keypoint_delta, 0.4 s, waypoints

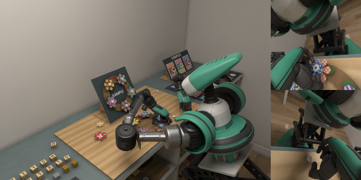R 313 789 1244, 0 100 0, 31 0 -95, 16, tips 17 25 106, 17 69 108, 6 43 74, -10 40 66, -21 39 60. L 137 780 1070, 2 100 0, -99 2 17, 22, tips 17 -21 106, 17 -72 107, 7 -44 71, -10 -41 63, -21 -40 56. Base. Camera 829, -1 45 89, 100 2 0

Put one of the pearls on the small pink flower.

R507523503499501503502501495t500500500i500500500m500500501r500499500l500500500 L500511500505499498496499500t500500500i500501500m500500500r500500500l500500500 B500500500
